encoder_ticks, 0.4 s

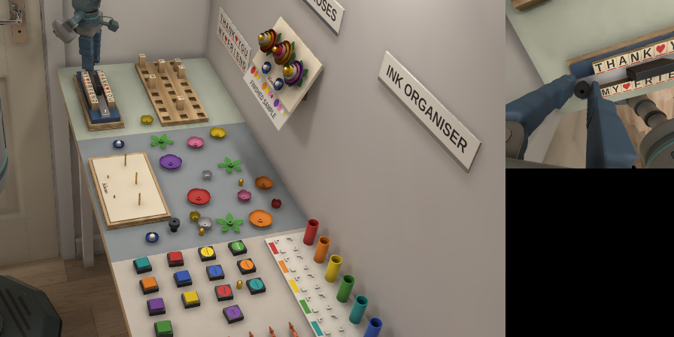R joints -19 42 116 -1 21 -111, 485 152 916, 0 0 -100, -76 -65 0, 24. Torso joints 301. Base. Camera -222 -1349 1886, 54 57 -62, 79 -60 13
1835,2529,3373,2037,2287,789,24,301,0,0,2048

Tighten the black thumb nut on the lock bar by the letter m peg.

1822,2529,3371,2046,2288,1383,0,301,0,0,2048
